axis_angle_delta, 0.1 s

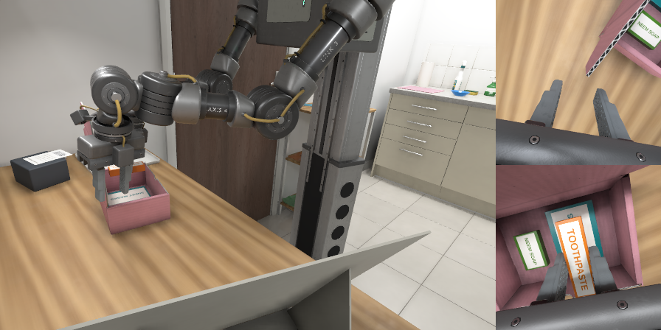R 572 -73 108, 17 1 -98, 11 -99 1, 27. L 616 172 164, 12 -9 -99, -89 -46 -6, 40. Base. Camera 611 764 468, -42 -82 -40, -90 43 6

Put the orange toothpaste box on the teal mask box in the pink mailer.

right position: -0.1 0.5 -0.1; rotation: 0.28 -0.02 0.96 1.0; gripper: 2.3
left position: 0.0 0.0 0.0
base: 0.0 0.0 0.0
